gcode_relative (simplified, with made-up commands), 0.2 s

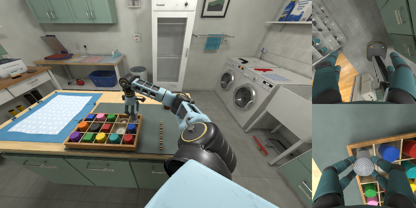R 494 -416 120, 0 0 -100, -35 94 0, 32, tips 19 -25 130, 19 23 130, -19 24 131, -19 -24 131. L 383 285 339, 0 0 -100, 0 -100 0, 112, tips 19 66 131, 19 -66 131, -19 -66 131, -19 66 131. Base. Head -57 38. Camera 100 -73 584, 42 -66 -62, -84 -54 0

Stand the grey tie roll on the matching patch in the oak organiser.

T1 G91 G1 X1.1 Y-0.3 Z-11.9 A0.0 B0.0 C0.0 S16.4
